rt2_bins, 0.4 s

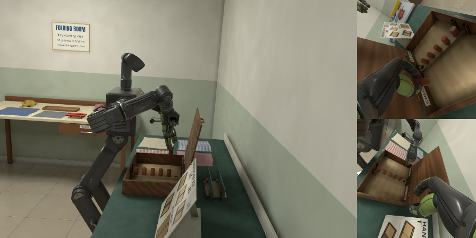R 271 -357 373, 1 0 -100, 30 95 0, 32, tips 15 23 124, 24 70 125, 7 70 125, -10 41 66, -21 39 60. L 300 32 162, 27 0 -96, 3 100 1, 16, tips 16 -29 124, 24 -57 125, 7 -63 126, -10 -42 56, -22 -42 51. Base. Camera 276 -1798 777, 3 97 -23, 100 -2 6

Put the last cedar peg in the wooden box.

0 128 128 128 128 128 128 169 128 128 128 128 128 128 128 128 128 128 128 128 128 128 128 135 66 120 128 99 129 253 128 128 128 129 127 128 128 129 128 128 127 128 128 128 128 128 128 128
